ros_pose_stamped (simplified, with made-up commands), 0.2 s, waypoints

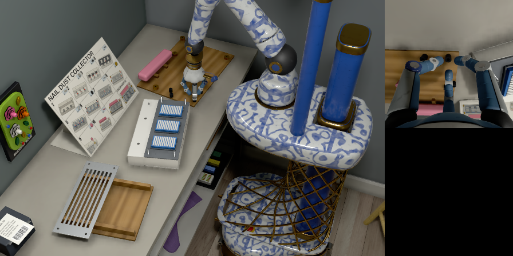R 407 -43 53, 1 -1 -100, 57 82 0, 26, tips 0 -21 147, 18 10 146, -18 10 146. Base. Camera -214 1438 1462, 28 -65 -71, -92 -38 -1
pose: {position: {x: 0.4075, y: -0.0428, z: 0.0528}, orientation: {x: 0.300, y: 0.954, z: -0.002, w: 0.008}}
gripper: {position: 0.0258}
thumb: {thumb_x: 0.0000, thumb_y: -0.0211, thumb_z: 0.1466}
index: {index_x: 0.0181, index_y: 0.0104, index_z: 0.1462}
middle: {middle_x: -0.0181, middle_y: 0.0102, middle_z: 0.1462}
base: {forward: 0.0000, left: 0.0000, turn_left: 0.000}

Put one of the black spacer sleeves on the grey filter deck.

pose: {position: {x: 0.4066, y: -0.0431, z: 0.0416}, orientation: {x: 0.299, y: 0.954, z: -0.002, w: 0.008}}
gripper: {position: 0.0263}
thumb: {thumb_x: 0.0000, thumb_y: -0.0210, thumb_z: 0.1463}
index: {index_x: 0.0184, index_y: 0.0106, index_z: 0.1463}
middle: {middle_x: -0.0184, middle_y: 0.0105, middle_z: 0.1463}
base: {forward: 0.0000, left: 0.0001, turn_left: 0.000}
